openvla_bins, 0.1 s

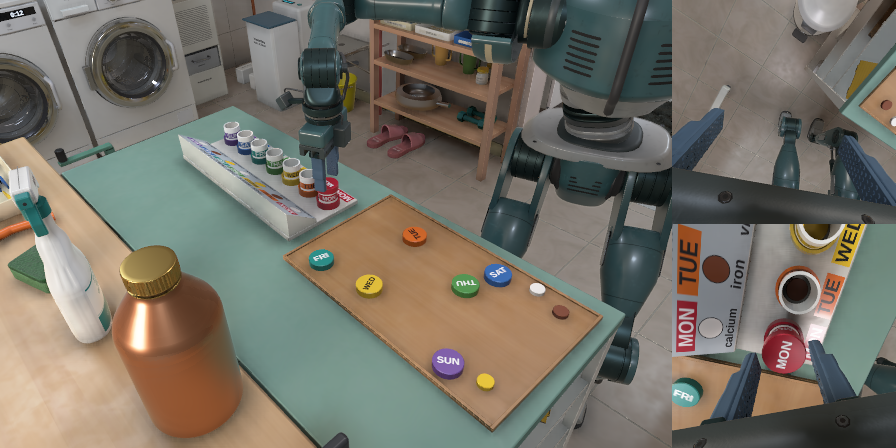R -17 -88 959, 4 78 62, 38 -59 72, 47. L 532 10 531, 5 78 62, -89 -25 38, 110. Base. Camera 596, -5 -78 -62

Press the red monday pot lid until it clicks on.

128 128 128 128 128 128 109 128 128 128 128 128 128 255 128 128 128
